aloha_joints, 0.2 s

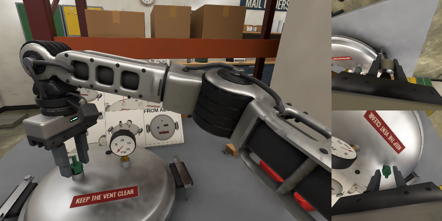R joints 107 -6 -86 60 -77 100 -167, 454 84 106, 0 0 -100, -82 57 0, 34. L joints -24 97 52 133 -76 78 -158, 360 265 120, 44 -24 -87, 48 88 0, 33. Torso joints 239. Base. Head -15 21. Camera 130 -25 333, 90 -25 -35, -27 -96 0
[-0.412, 1.686, 0.912, 2.321, -1.332, 1.363, -2.763, 0.30, 1.864, -0.105, -1.497, 1.055, -1.336, 1.747, -2.909, 0.31, 0.239, 0.000, 0.000, 0.000, -0.269, 0.359]

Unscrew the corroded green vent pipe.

[-0.410, 1.687, 0.913, 2.319, -1.330, 1.364, -2.763, 0.00, 1.890, -0.100, -1.541, 1.061, -1.292, 1.721, -2.539, 0.31, 0.239, 0.000, 0.000, 0.000, -0.269, 0.359]
